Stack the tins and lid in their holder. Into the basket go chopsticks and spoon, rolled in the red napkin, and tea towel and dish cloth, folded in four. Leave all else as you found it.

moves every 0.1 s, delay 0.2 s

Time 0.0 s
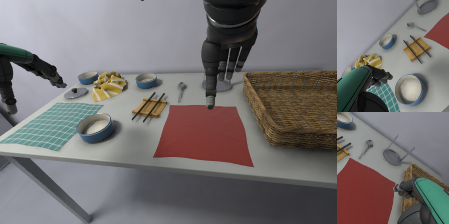C536 R521535316500600500534500594096t515488623i521606624m504606625r487607622l472604602e587506255 L421535323501600500467500406096t515512623i521394624m504394625r487393622l472396602e375544251 E520522

hold
E490500
E465500
E431499
E401499
E385499
E389499
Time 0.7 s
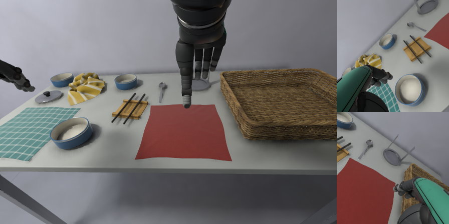C537 R500535318500600500512500599096t515488623i521606624m504606625r487607622l472604602e578506273 L401535303501600500488500401096t515512623i521394624m504394625r487393622l472396602e371544223 E507522

E413499
E448499
hold
hold
hold
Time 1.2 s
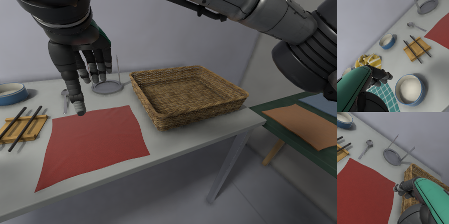C536 R462535310500600500471500596096t515488623i521606624m504606625r487607622l472604602e551506300 L377535257500600501529500404096t515512623i521394624m504394625r487393622l472396602e382544171 E483522

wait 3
E504504
E523523
E554554
E587587
E611611
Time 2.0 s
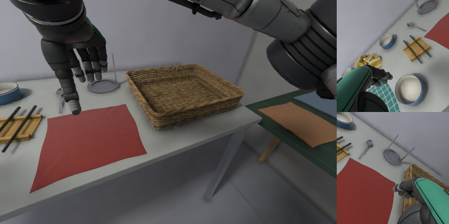C539 R465534312500600500475500597096t515488623i521606624m504606625r487607622l472604602e554505298 L378534262500600500525500403096t515512623i521394624m504394625r487393622l472396602e380543176 E485525

E617618
E605605
E576576
hold
hold
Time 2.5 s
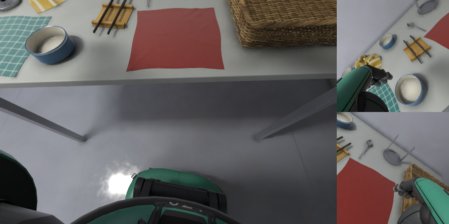C570 R516523327500600500528500596096t515488623i521606624m504606625r487607622l472604602e585494270 L416523328501600500472500404096t515512623i521394624m504394625r487393622l472396602e374532253 E516556

hold
hold
hold
hold
hold
E499491
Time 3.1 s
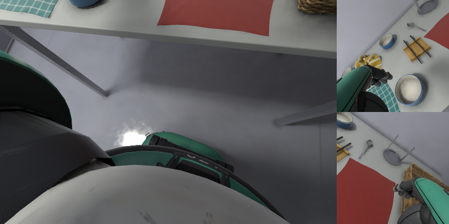C575 R526522327500600500537500593096t515488623i521606624m504606625r487607622l472604602e589493263 L426522338501600500463500407096t515512623i521394624m504394625r487393622l472396602e377531268 E522562

E498468
E496435
E495405
E494389
E494394
E495418
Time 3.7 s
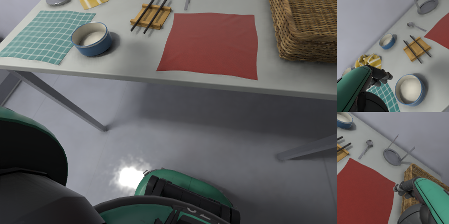C556 R523527321500600500535500594096t515488623i521606624m504606625r487607622l472604602e588498258 L423527329501600500465500406096t515512623i521394624m504394625r487393622l472396602e376536258 E521543

E497451
hold
hold
hold
hold
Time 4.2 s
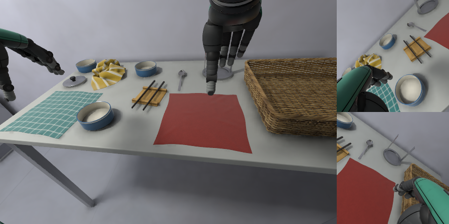C540 R521533317500600500534500594096t515488623i521606624m504606625r487607622l472604602e587505255 L421534324501600500467500406096t515512623i521394624m504394625r487393622l472396602e375543252 E520526

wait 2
Li500499500
Lt500505498i500493497m500497498r500499500
Lt500513493i500485492m500489494r500493496l500497498
Lt501519488i500480487m500483489r500487492l499491494
Lt500519487i500482486m500483488r500484489l498483486
Lt498512489i500489490r500484488l498483484
Lt499506493i500494493m500492493r500490492
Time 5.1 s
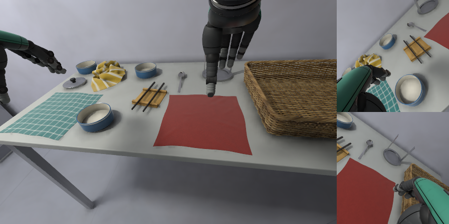C540 R521533317500600500534500594096t515488623i521606624m504606625r487607622l472604602e587505255 L421534324501600500467500406096t516528615i521379616m504380617r487384616l472391599e375543252 E520526

Lt500502497r500493494l499494493
Lr500497497
R503500498 L500501501
R511499493 L501504503
R521499487 L501507505500499500500
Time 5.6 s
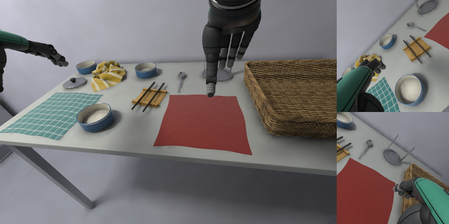C540 R521533317500600500534500594096t515488623i521606624m504606625r487607622l472604602e587505255 L421534324501600500467500406096t515536606i521370607m504370608r487369605l469375583e375543252 E520526

R530498481 L502511507500498500500
R536498477 L503514509500498500500
R539498474 L503515511500498500500
R541498474 L502515511500497500500
R541498474 L502515511501497500500
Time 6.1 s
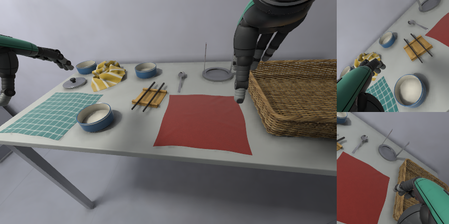C540 R535533308499600501534499594096t515488623i521606624m504606625r487607622l472604602e602508244 L422539327501600500469500405096t515536606i521370607m504370608r487369604l469374583e375543251 E520526

R541498474 L503516511501498501500
R541498474 L503516511500498501500
R541498474 L503515511500498500500
R541498474 L502515511500497500500
R541498474 L502515511
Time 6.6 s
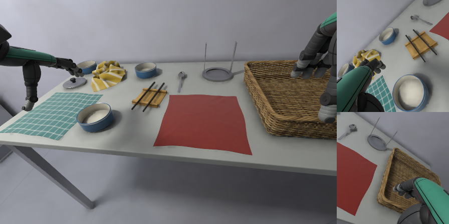C540 R557532294499600501534499594096t515488623i521606624m504606625r487607622l472604602e617515223 L423548334500600500473500404096t515537606i521370607m504370608r487369604l469374583e375543252 E520526

R541498474 L502516511501498500500
R541498474 L503515511501498500500
R541498474 L503515511501497500500
R541498474 L503516511500497500500
R541498474 L502516511
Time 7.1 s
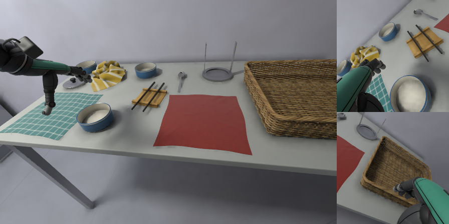C540 R579531280500600501534499594096t515488623i521606624m504606625r487607622l472604602e623523198 L425556340500600500477500403096t515537606i521370607m504370608r487369604l469374583e375543253 E520526

R541498474 L502515511500498500500
R541498474 L502515512501497500500
R539498475 L502515511
R534498479 L502513509500498500500
R528498483e495509482 L502510507
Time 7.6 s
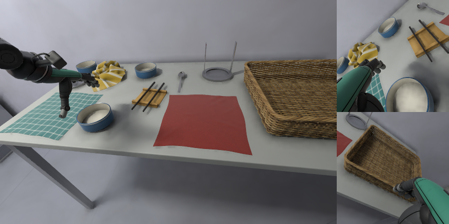C540 R601531266500600501534500594096t515488623i521606624m504606625r487607622l472604602e619530175 L426565346500600500482500402096t515537606i521370607m504370608r487369604l469374583e375541255 E520526

R521499487 L501508506
R514499491 L500505504501499500500
R506500496 L500502502
hold
R500500500
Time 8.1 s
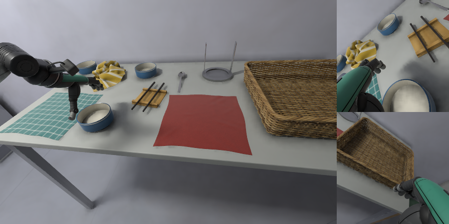C540 R613530258500600500534500594096t515488623i521606624m504606625r487607622l472604602e617533169 L426569349500600500484500401096t515537606i521370607m504370608r487369604l469374583e376540257 E520526

hold
R500500500500499500500 L500502499
L500506500
L500513500
L500519500
L500523500
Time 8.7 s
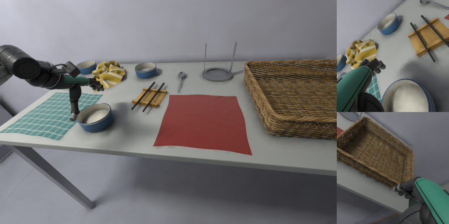C540 R613530258500600500533500594096t515488623i521606624m504606625r487607622l472604602e617533169 L427571350500600500484500401096t515537606i521370607m504370608r487369604l469374583e376540256 E520526

L500525501e498498496
L500523501
L500516500
L500509500
hold
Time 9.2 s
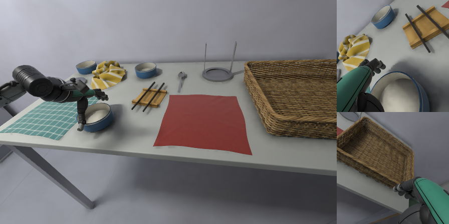C540 R613530258500600500533500594096t515488623i521606624m504606625r487607622l472604602e617533169 L427583350500600500484500401096t515537606i521370607m504370608r487369604l469374583e375540255 E520526

L500501500
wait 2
Li500504504m500504504r500505504l501504505
Li500510509m500510508r500510509l503508510
Li500511509m500512509r500512510l502510511
Li500513509m500512509r500512509l502511510
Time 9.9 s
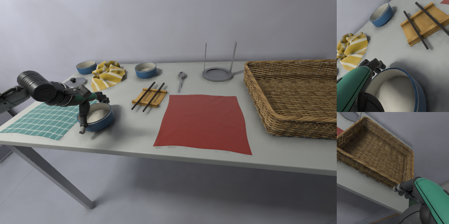C540 R613530258500600500533500594096t515488623i521606624m504606625r487607622l472604602e617533169 L427585350500600500484500401096t515537606i521372609m504372610r487372607l470377586e375541255 E520526

Li500511507m500511508r500513508l500512509
Li500499499m500511507r500511507l500510507
Lt500495504i500503501m500499498r500501501l500500501
Lm500496496
Lt500492506i500506503m500499498r500500499l500498499
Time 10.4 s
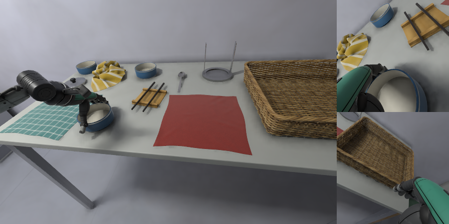C540 R613530258500600500533500594096t515488623i521606624m504606625r487607622l472604602e617533169 L427584350501600501484501401096t515537606i521381616m504387623r487389620l472394601e375541255 E520526

Lt500494504m500501500
hold
Lt500496503
R500499500
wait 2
L499499499t500498501i500503502
L499496497t499500500i500501500
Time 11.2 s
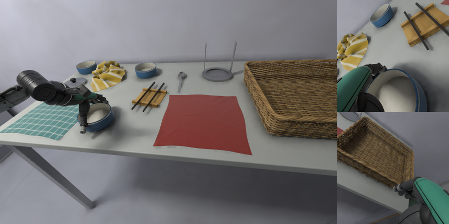C540 R613530258500600500533500594096t515488623i521606624m504606625r487607622l472604602e617533169 L427584350500600500484500401096t515534609i521382617m504385619r487388619l472392600e375541255 E520526

L499494497t500501499i500499499m500499499r500499499l500499499
L499493497t500502498i500498498m500498499r500498499l500498499
L500495498t500503497i500496498m500497498r500497498l500497498
Li500496498m500497498r500496498l500497498
Li500497498m500497498
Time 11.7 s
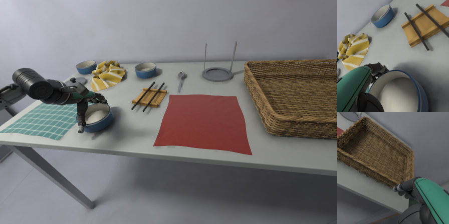C540 R613530258500600500533500594096t515488623i521606624m504606625r487607622l472604602e617533169 L426582349500600500484500401096t515535608i522381616m504383619r487387618l472390598e375541254 E520526

Li500494495m500493495r500494496l500496496
Lt500497503i500505503m500502502r500503502l500506505
Lt500491508i499512508m500509507r500505503l500508506
Lt500488509m500512508r500511506l500506504
Lt500487509i500512508m500512507r500505503
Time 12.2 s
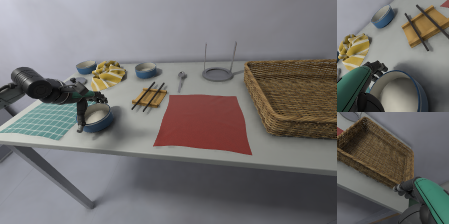C540 R613530258500600500533500594096t515488623i521606624m504606625r487607622l472604602e617533169 L426582349500600500484500401096t515535608i522379614m504380617r487384616l472392600e375541254 E520526

Lt500490506i500497498m500506503r500504503
Lt500497503i500503501m500501500r500502501
Lt500496501i500509502m500503499
Lt500488504i500513505m500508501
Lt501484505i500512504m500509501
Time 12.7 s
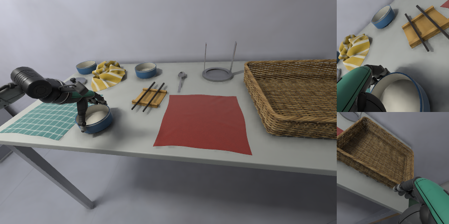C540 R613530258500600500533500594096t515488623i521606624m504606625r487607622l472604602e617533169 L426582349500600500484501401096t515523618i521388620m504389623r487393621l472395602e375541254 E520526

Lt500484505i500512504m500511502r500501500l500501501
Lt499481504i499518506m500515503r500506500l500504502
Lr500503501
L500501501500500501500t498484504i499521507m501517504r501506502
Lt496485503m501517503r501507502
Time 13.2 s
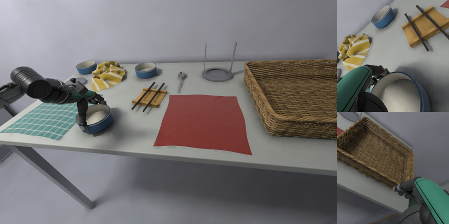C539 R613530258500600500533500594096t515488623i521606624m504606625r487607622l472604602e617533169 L426581349501600500484500401096t517518620i521387621m503389623r487393621l472398603e375541254 E520526

hold
Lt495484503r501504501
L499499500
L499496500t494485503i500523507r501505501
L500491500
L500486500
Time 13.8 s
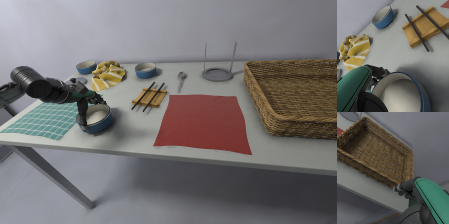C540 R613530258500600500533500594096t515488623i521606624m504606625r487607622l472604602e617533169 L426581349500600500484500401096t517519620i521387621m504389624r487394622l472399604e375541254 E520526

L500484500
L500484500
L501488500t495486503m501515502
L500492500
hold
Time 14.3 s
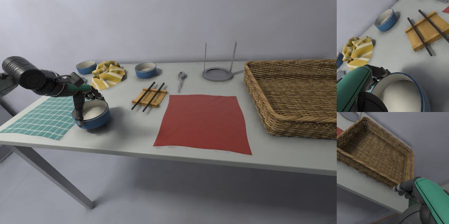C540 R613530258500600500533500594096t515488623i521606624m504606625r487607622l472604602e617533169 L426574349500600500484500401096t515519620i522388621m504390625r487394621l472399604e375540255 E520526

hold
Lt495487503r501506502
hold
L501498500
L503491499
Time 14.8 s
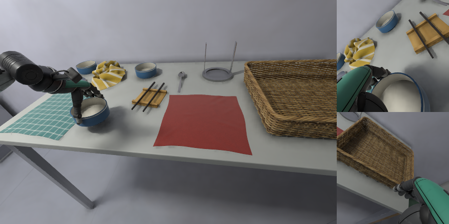C540 R613530258500600500533500594096t515488623i521606624m504606625r487607622l472604602e617533169 L426573349500600500484500401096t514520619i522388622m504390625r487394622l472399604e375540255 E520526

L506483499
L510475498t497487503i498521506r501505501
L514471498
L519471497
L523474496
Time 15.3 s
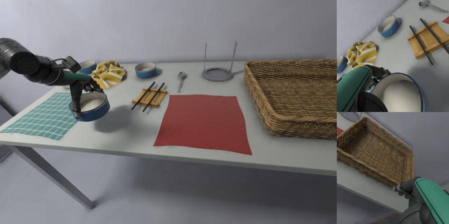C540 R613530258500600500533500594096t515488623i521606624m504606625r487607622l472604602e617533169 L430564348500600500484500401096t514521619i522388622m504390625r487395622l472399604e376538259 E520526

L528477495
L531478495
L533479495t498486503i498522506
L534481494500500499500
L531484494
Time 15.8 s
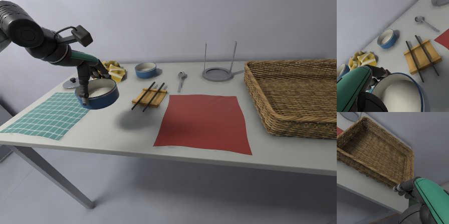C540 R613530258500600500533500594096t515488623i521606624m504606625r487607622l472604602e617533169 L445551346499600500484500401096t515520619i522389622m504390625r487395622l472399604e380529268 E520526

L527487495
L521491497r501506502
L515494498
L507497499
L502499499
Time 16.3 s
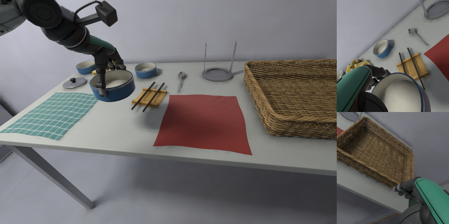C540 R613530258500600500533500594096t515488623i521606624m504606625r487607622l472604602e617533169 L458546343500600500484500401096t516520619i521389622m504391625r487395623l472399604e385521275 E520526

hold
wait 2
B503500500
B508499500
B513498500
B518498500
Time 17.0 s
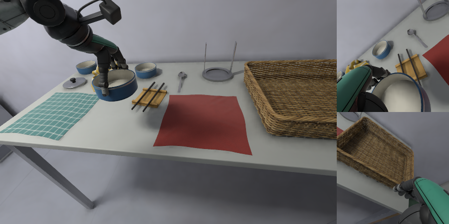C539 R613530258500600501533500594096t515488623i521606624m504606625r487607622l472604602e617533170 L459545343500600500484500401096t516520619i521389622m504391625r487395623l472399604e386521276 E520526

B523498500
B528497500
B532496500
B535496500
B538496500
